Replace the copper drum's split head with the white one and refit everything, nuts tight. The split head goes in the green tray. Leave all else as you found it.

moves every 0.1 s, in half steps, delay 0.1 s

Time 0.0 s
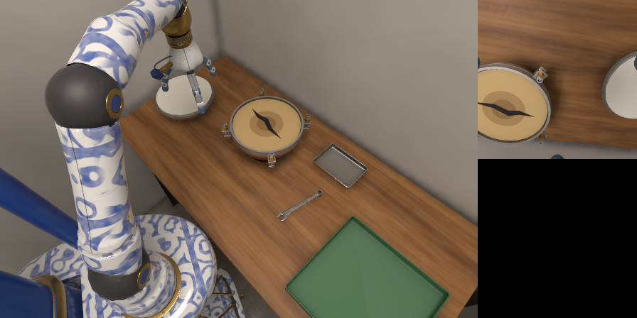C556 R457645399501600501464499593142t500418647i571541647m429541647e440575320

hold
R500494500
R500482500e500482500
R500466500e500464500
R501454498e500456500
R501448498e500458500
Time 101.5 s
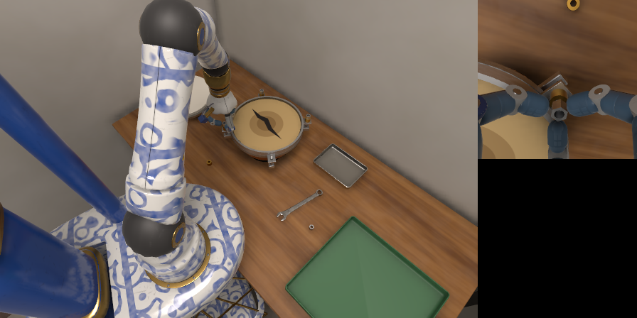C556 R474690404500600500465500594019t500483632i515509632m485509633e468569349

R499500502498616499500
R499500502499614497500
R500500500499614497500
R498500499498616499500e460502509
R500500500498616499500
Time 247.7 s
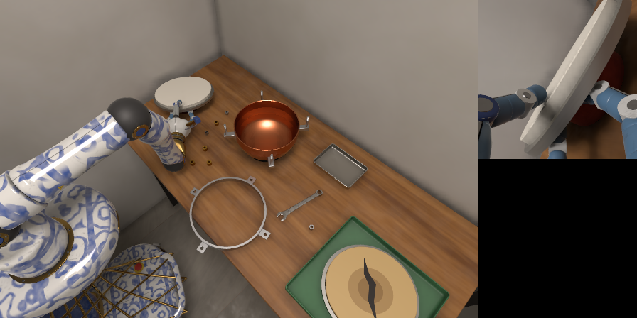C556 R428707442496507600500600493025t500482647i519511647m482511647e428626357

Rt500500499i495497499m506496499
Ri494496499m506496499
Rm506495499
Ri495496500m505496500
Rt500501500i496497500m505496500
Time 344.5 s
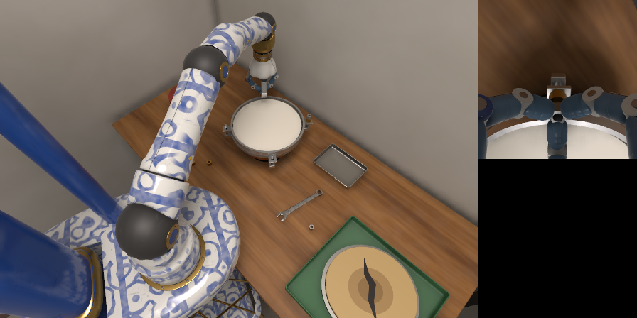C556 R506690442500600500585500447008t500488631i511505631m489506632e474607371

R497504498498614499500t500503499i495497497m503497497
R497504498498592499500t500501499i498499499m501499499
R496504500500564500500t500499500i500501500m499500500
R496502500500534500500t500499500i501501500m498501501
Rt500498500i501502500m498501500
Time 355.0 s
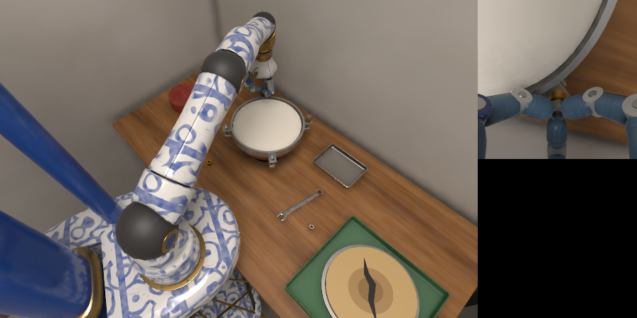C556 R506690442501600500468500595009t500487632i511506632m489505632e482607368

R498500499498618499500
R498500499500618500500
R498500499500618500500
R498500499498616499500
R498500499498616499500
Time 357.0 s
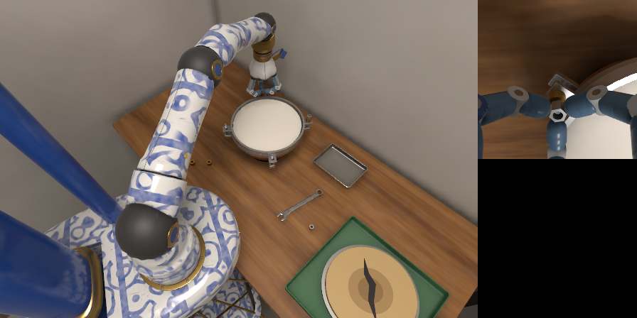C556 R506690442500600500519500402016t500484632i514508632m486507632e471608373

R500500500502406501500t500499500
R500500500502386501500t500499501i500500501
R500498500502382501500t500499501
R500498500502382501500i500500501m500501501
R502498501502384501500
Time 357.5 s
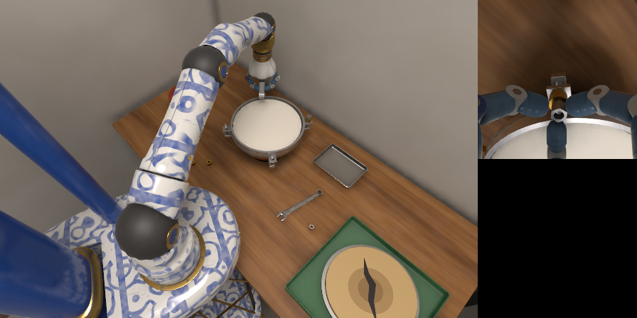C556 R506690442500600500594500465018t500483632i515508633m485508632e474606371

R500498500502384501500m500501500
R501498498502382501500
R500500500502384501500
R502500501502384501500
R500498500500384500500
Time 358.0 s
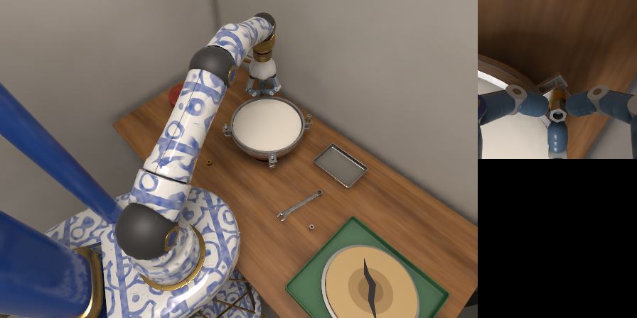C556 R506690442500600500572500570018t500483632i515508633m485509632e478606369

R501498498500384500500
R500500500502382501500
R500500500502382501500
R500498500500384500500
R501498498500382500500
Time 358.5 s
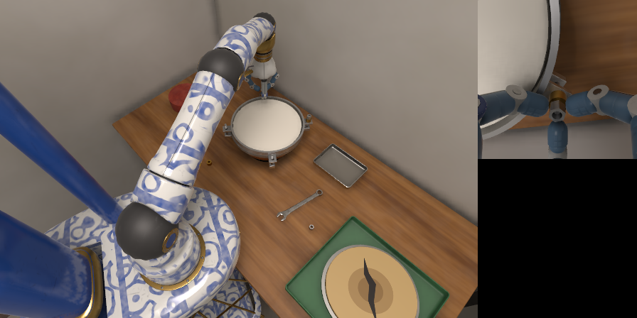C556 R506690442501600500468500595018t500483632i515508633m485509632e482606368

R501500498500384500500
R501500498502382501500
R500500500502382501500
R500500500500382500500
R500500500500384500500
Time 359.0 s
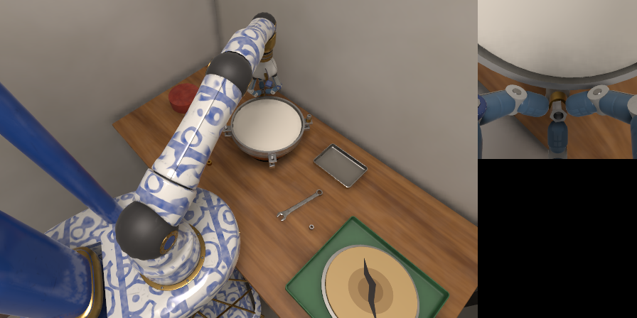C556 R506690442500600500401500513018t500483632i515508633m485509632e486608366

R500498500502386501500t500503500i497498500m502498500
R500498500502400501500t500505500i495497500m504497500
R500500500500420500500
R500500500500456500500t500504500i495497499m502499500
Rt500500499i498499498m502499499
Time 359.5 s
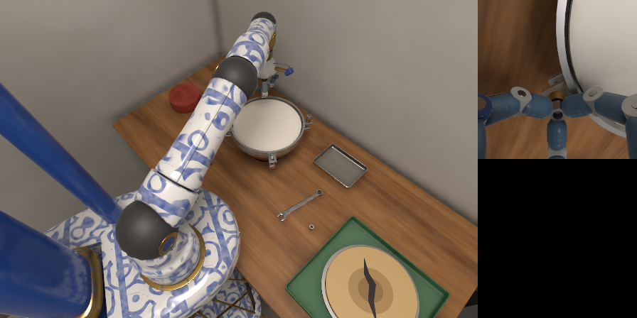C556 R505690442500600500423500437011t500487633i511507634m487507633e489610365

Rt500502498i495497496m505498497
Rt500504496i493496494m508496494
R500500500500508500500
R500498500500550500500
R500498500500594500500m506497496
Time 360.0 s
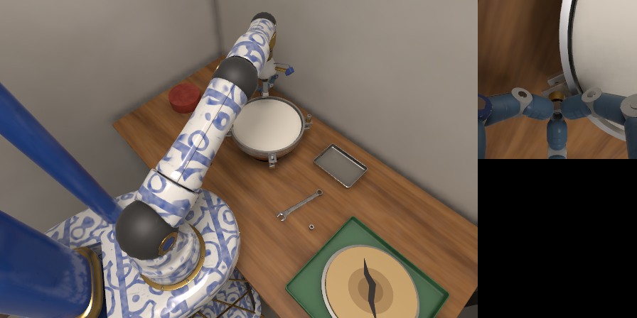C556 R505691442500600500418500442009t500488631i510506632m488506632e489610365

R500498500498614499500
R500498500498616499500
R500498500498616499500t500503498
R500498500498616499500
R500498500498618499500
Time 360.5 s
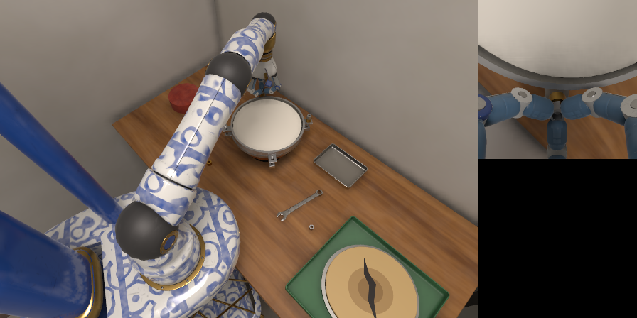C556 R505691442500600500411500545009t500488631i511506632m489506632e486608366

R502498501500618500500
R500500500500618500500
R500500500498618499500
R501500498498616499500
R501500498498618499500
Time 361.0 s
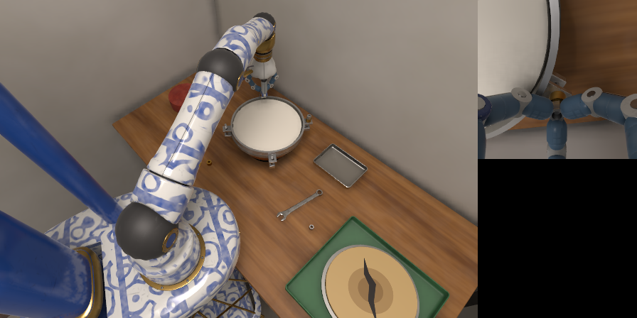C556 R506691442500600500502500600009t500487631i511506632m489506631e481607368

R501500498500618500500
R500500500500616500500
R500500500498616499500
R501500498498616499500
R499500497500618500500
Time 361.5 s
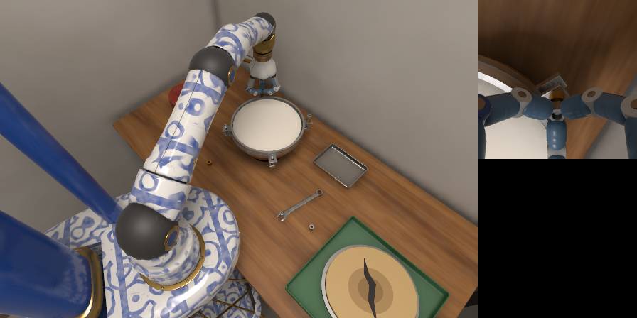C556 R506691442501600500591500542009t500487631i511506632m489506631e477606370

R499500497500618500500
R498500499498616499500
R498500499498618499500
R498502499498618499500
R498502499498616499500t500503499i495497497m504498498
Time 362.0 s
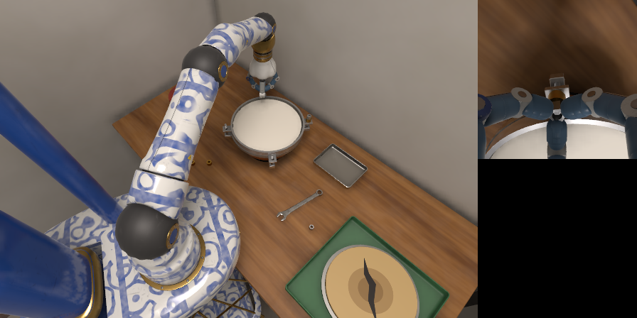C556 R506690442500600500569500427009t500487631i511506632m489506631e472607372

R498502499500600500500t500501499i498499499m502499499
R498502499500578500500t500499500i500501500m499500500
R498500499498544499500t500498500i501501500m499501500
Rt500498500i501501500m498501500
R500500500500502500500t500498500i502501500m498501500
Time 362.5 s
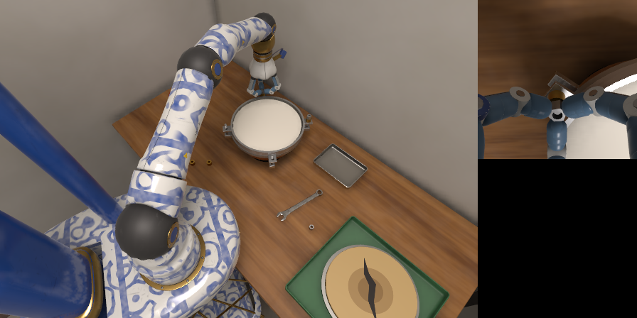C556 R506690442500600500516500401012t500486632i512507632m488507632e470608373

hold
R501500498500492500500i501501500
R500500500500450500500i501501500
R500498500502404501500t500499500m499501500
R500498500502384501500t500499501i501501500m499501501
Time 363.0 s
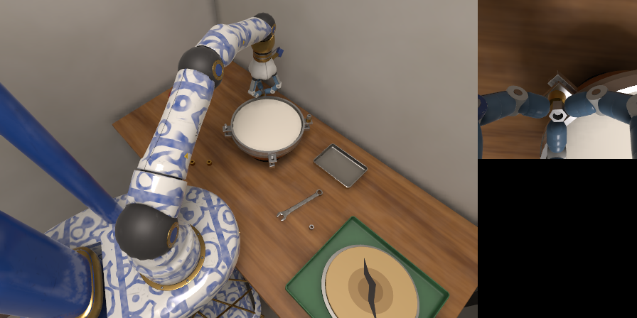C556 R506691442500600500541500409016t500484632i514508632m486507632e471608373

R501498498502384501500
R500500500502384501500
R502500501502384501500
R500498500502384501500
R500498500502382501500
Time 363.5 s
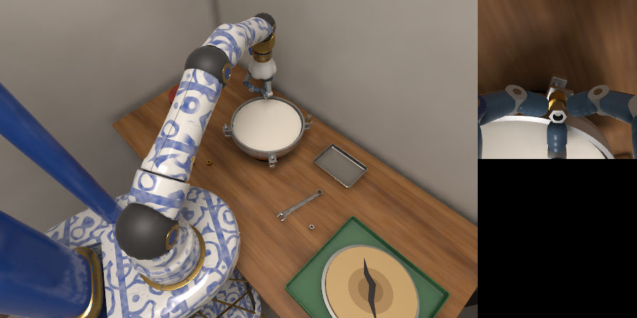C556 R506691442500600500600500509018t500483633i515509632m485508633e476606370

R500498500502382501500
R501498498502384501500
R500498500502384501500
R500500500500384500500
R500500500500382500500
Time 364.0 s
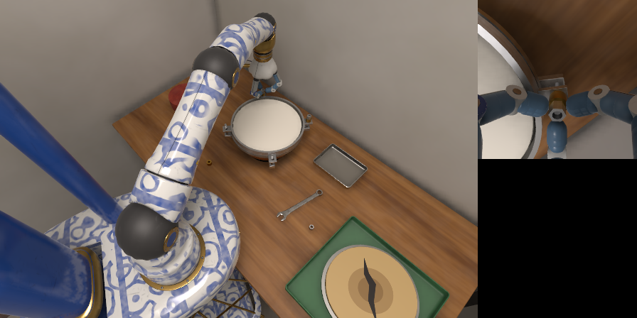C556 R506691442500600500535500594018t500483633i515509632m485508633e480606369

R500498500502382501500
R500500500502382501500
R501500498502384501500
R500500500502384501500
R500500500501382498500
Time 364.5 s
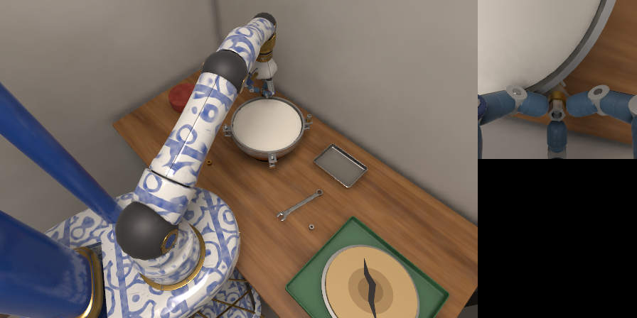C556 R506691442500600500431499573018t500483633i515509632m485508633e484607367

R500500500501382498500
R500498500502382501500
R500498500502382501500
R501500498502384501500t500503500i498499500m502499500
R501500498502400501500t500505500i496498500m504498500
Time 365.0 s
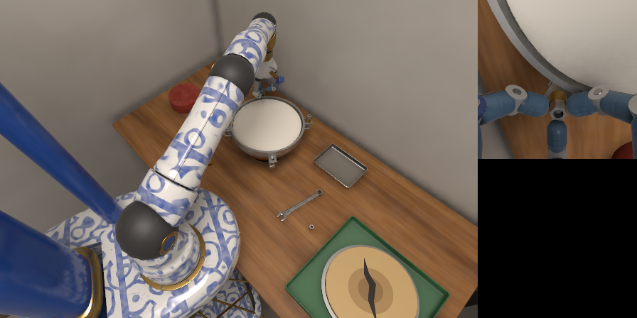C556 R505691442500600500405500469017t500484633i515509632m485508633e488609366

R500500500503422499500t500505500m504498500
R500498500501454498500t500504500i496497500m505498500
Rt500500499i499499499m502499499
R500500500500498500500t500502497i497498497m504498496
Rt500504496i494496495m507496494
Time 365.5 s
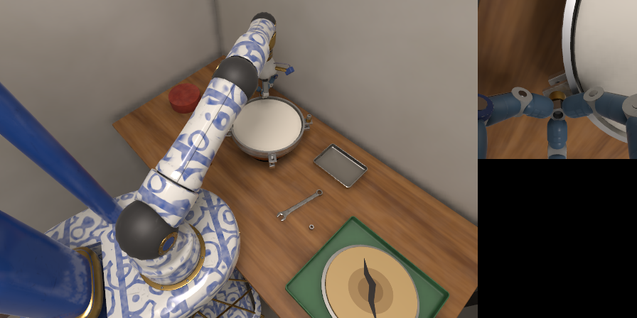C556 R505691442500600500423500436011t500487633i512507633m488507633e489610365

Rt500503498i496497497m505498496
R500498500500510500500m504498497
R500498500500550500500
R500498500500594500500
R500498500498614499500i495498497m504497497
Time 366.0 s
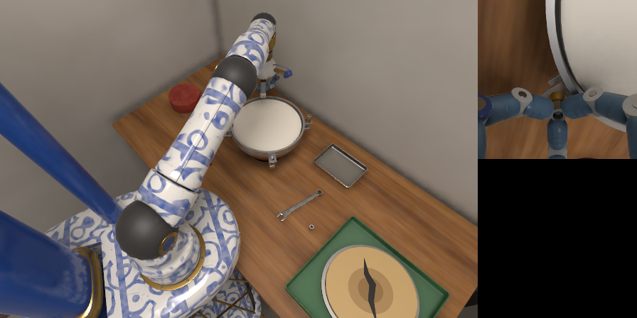C556 R505691442500600501405500469010t500487632i512506632m489507632e488609365

R500498500497616501500t500503498m505497497
R500498500497618501500t500504498i494497496m505496496
R500498500498618499500i493497495m506497496
R498500499498618499500
R498500499498618499500
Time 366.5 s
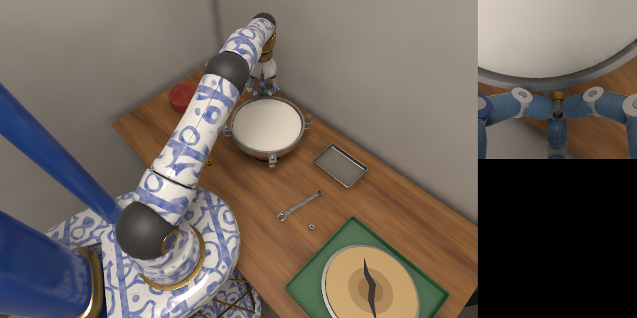C556 R506691442500600500423500564009t500488632i511506632m489506632e485608367

R500498500498616499500i494497496
R500498500500616500500
R500500500500616500500
R500500500497616501500
R500500500497618501500
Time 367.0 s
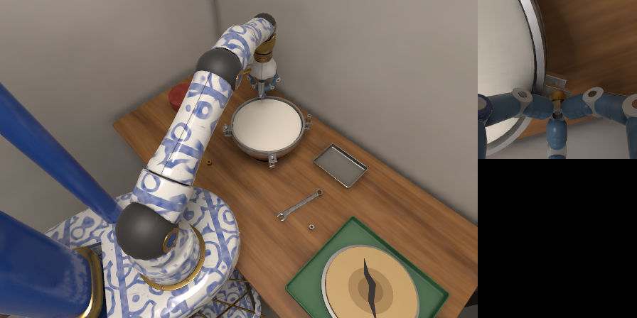C556 R506691442500600500535500594009t500488632i511506632m489506632e480607369

R500500500498618499500
R498500499498618499500
R500500500498618499500
R500500500498618499500
R500500500498616499500
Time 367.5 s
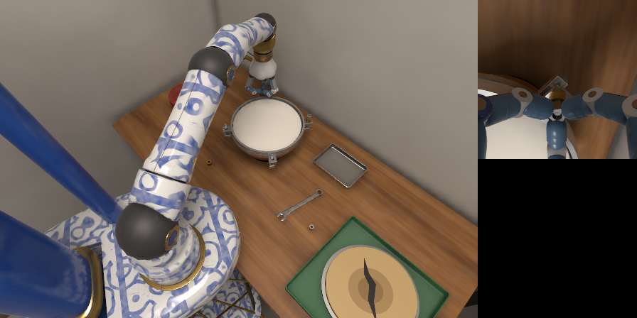C556 R506691442500600500600500509009t500488632i511506632m489506632e476607371

R500500500498618499500
R498500499498616499500
R499502497498618499500
R499502497498612499500
R501500498498592499500
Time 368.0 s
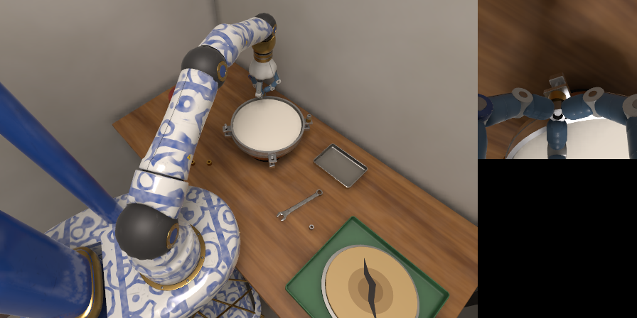C556 R506691442500600500553500415009t500488632i511506632m489506632e472607372

R500500500498564499500t500503498i496497497m504498498
R500500500500534500500t500501499i498499499m501499499
Rt500499500i501500500m499500500
R499500497500502500500t500499500i501501500m499501500
Rt500498500i502501500m499501500
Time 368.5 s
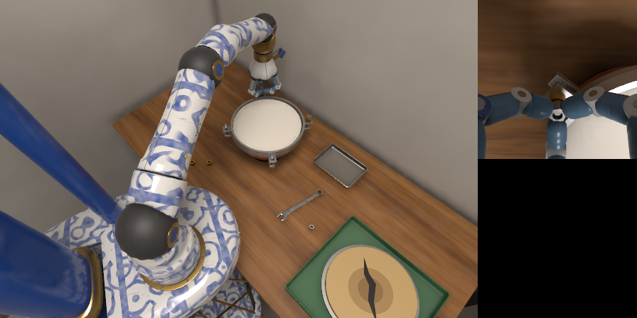C556 R506691442499600500524500403012t500486632i513507632m488506632e471607372

R500500500t500498500i502502500m498501500
Rt500495500i504503500m496502500
R500500500t500495500m496503500
hold
Ri501501501
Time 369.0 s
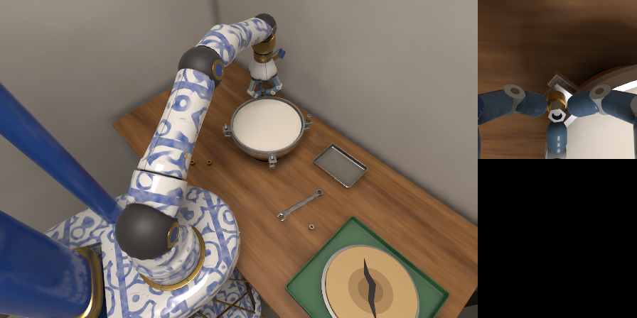C556 R506691442500600500524500403022t500480632i517510632m484509632e471608372

Rm499501501
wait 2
R492476493500494500500i501500500m499500500
R481454484501488498500
R456458464501478498500
R434474447498470499500
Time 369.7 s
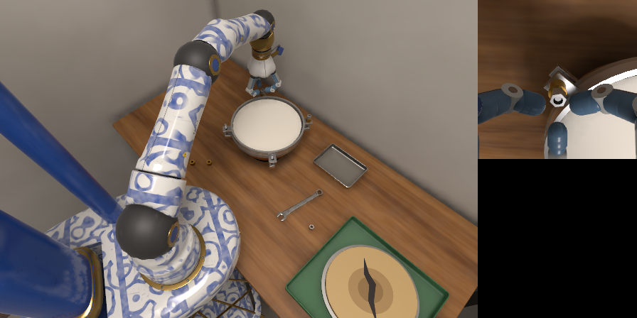C556 R504686440500600501528501404024t500480632i518510633m483510633e469602371

R421486437497464501500
R422494435497464501500
R424502436500464500500
R421506434500464500500
R422510435497464501500
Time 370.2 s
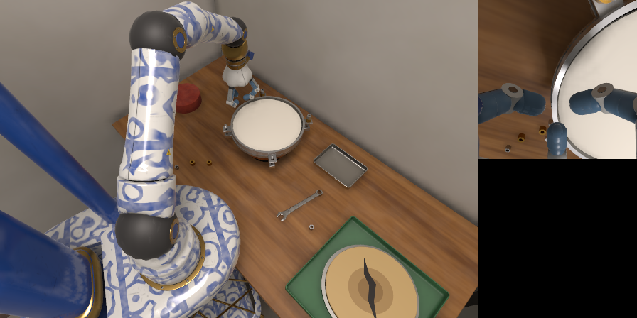C556 R482683422500600501560501420025t500480632i518510633m482510633e455577358

R422516435497464501500
R426522437497464501500
R425526439497464501500
R426532440499464502500
R428540441499466502500
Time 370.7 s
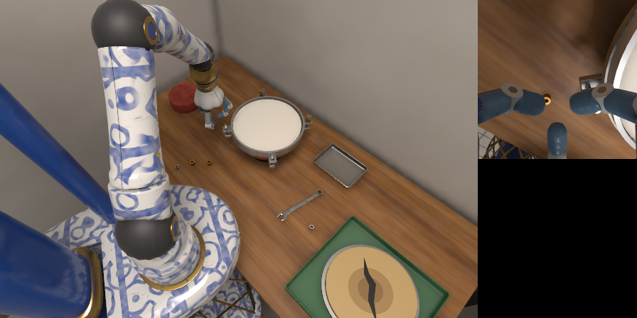C556 R460689405500600500584500445025t500480632i518510633m482510633e448569350

R433550444500464500500
R438560447500464500500
R449572456499466502500
R463578469499468502500
R476570481499474502500
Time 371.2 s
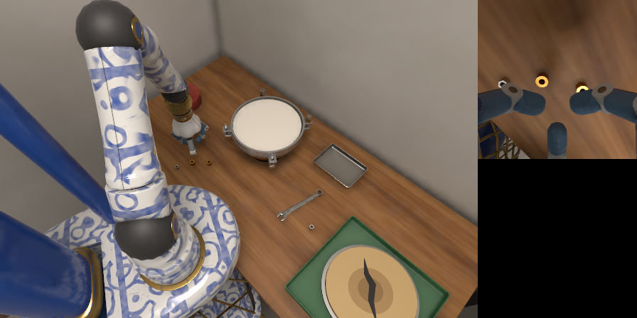C556 R444706391500600500597500476025t500480632i518510633m482510633e443574355

R488552488500480500500
R498528496502488501500
R498508499
hold
hold
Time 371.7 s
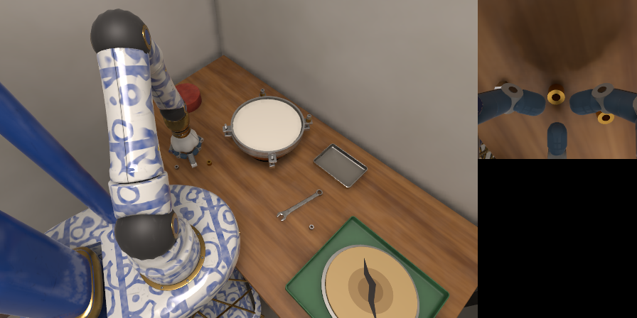C556 R442716390500600500599500489025t500480632i518510633m482510633e443579360

R501516498
R501532498t500503501i497499500m503499500
R500534500t500505501i495498500m504498500
R500526500i495497500m504498500
R500514500t500504500i495497500m504497500
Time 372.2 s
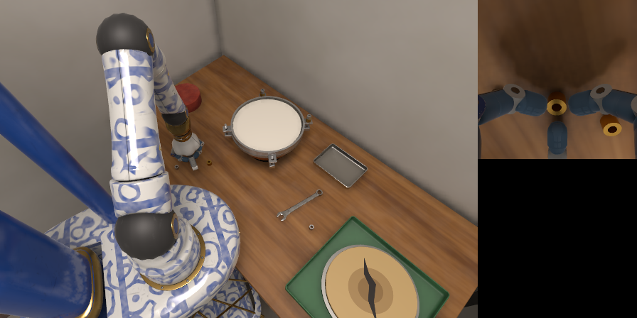C556 R442721389500600500599500489020t500482633i516509633m484509633e443583363

Rt500504500i495497500m504497500
Rt500500499i499499499m501499499
Rt500502497i496497496m505497496
R500496500500496500500t500505495i492496493m508496493
R502470501500478500500t500506496i491495494m509495494
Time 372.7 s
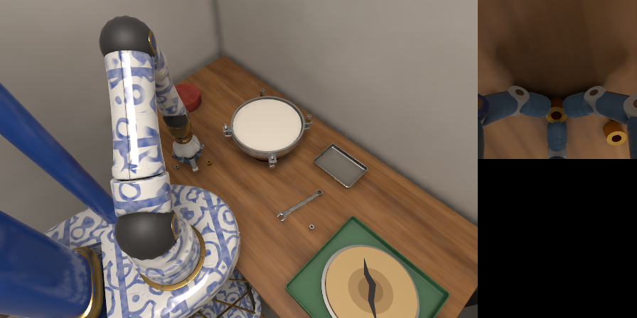C556 R442722390500600500599500490013t500485632i512507632m487507632e443584364

R503440502500454500500i492496495
R507420504500428500500
R513410505500410500500m508496495
R523406512499402502500
R534410518499400502500
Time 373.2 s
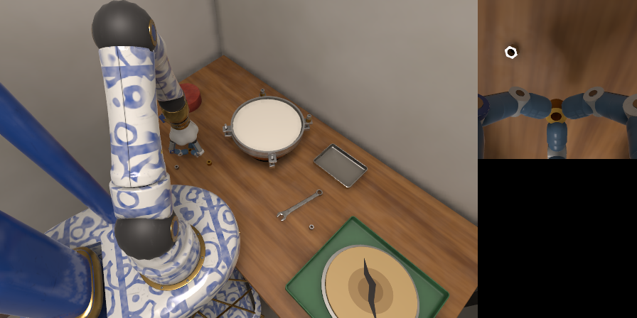C556 R444704390500600501588500548012t500486632i512506632m487507632e448572354

R545416522500400500500
R555422526500398500500
R565434532499398502500
R575448535499400502500
R581466536499400502500
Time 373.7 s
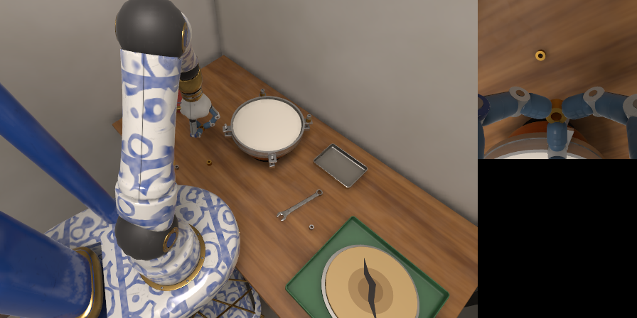C556 R458683397500600500511500599012t500486632i512506632m487507632e464564341

R581484536500406500500
R564506529502426501500
R540520519502448501500
R518514509501474498500
R505504503501492498500
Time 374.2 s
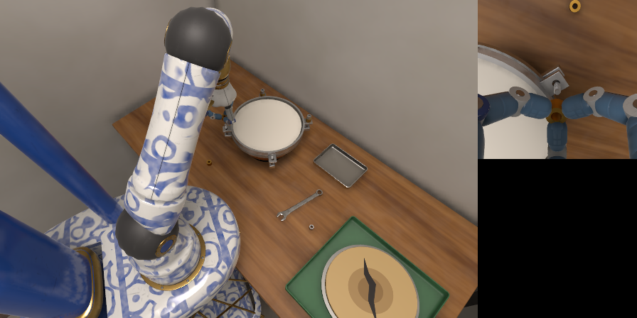C556 R474683404500600500444500583012t500486632i512506632m487507632e480570341

R500500500
hold
hold
hold
R497510498
R495520497
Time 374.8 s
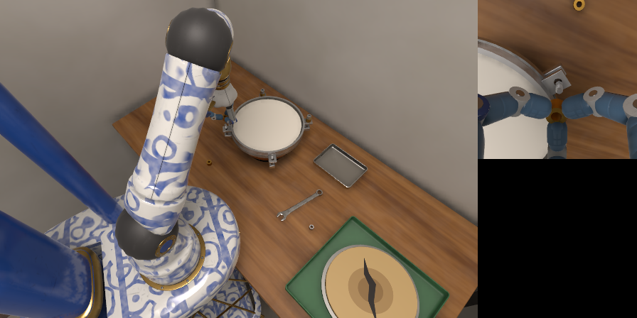C556 R474683404500600500444500583012t500486632i512506632m487507632e480570341

R497522498
R497522498
R498520499
R500514500
R500508500
